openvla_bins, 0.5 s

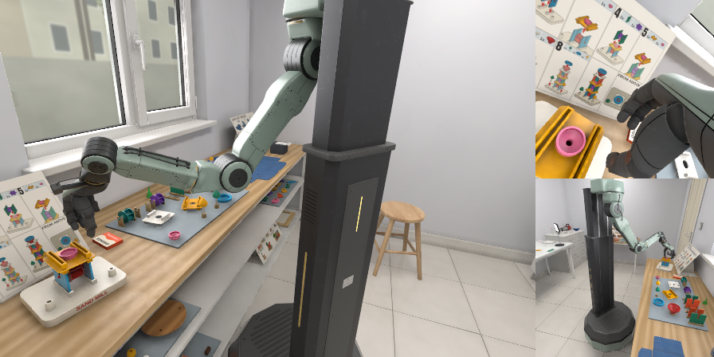R -513 136 811, -4 93 36, -81 -24 54, 48, tips 20 22 149, 31 90 150, 8 90 150, -13 48 79. Base. Camera 595, 4 -94 -35

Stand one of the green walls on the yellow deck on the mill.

146 94 214 128 163 143 106 128 128 128 128 128 128 128 128 128 128 128 128 128 128 128
